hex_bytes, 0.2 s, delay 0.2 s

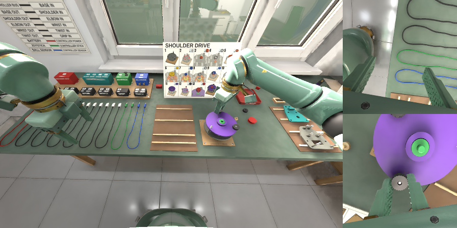R 218 391 343, 0 100 -1, -76 -1 -65, 25. L -298 324 198, 0 100 0, 9 0 100, 77. Base. Head 0 51. Camera 496, 0 78 63, 100 0 0

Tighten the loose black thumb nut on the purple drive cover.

7FF7FB8027FD7FE809FFF8008008008008008004D7800800800800800
